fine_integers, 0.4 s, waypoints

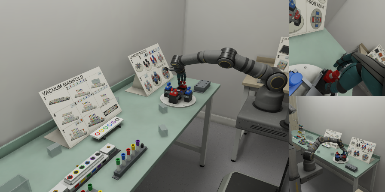R 599 -67 893, -1 -5 -100, 0 -100 5, 45, tips 12 10 105, 20 68 105, 5 68 105. Base. Camera 2 1340 1523, 48 -76 -43, -85 -53 -1
59865,-6721,89262,30943,63,-159,4478,1247,1043,10460,2008,6768,10542,546,6794,10517,0,0,0

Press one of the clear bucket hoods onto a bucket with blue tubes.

59811,-6443,91586,30935,332,-158,4522,1260,949,10477,2028,6802,10563,541,6801,10537,-1,-17,1
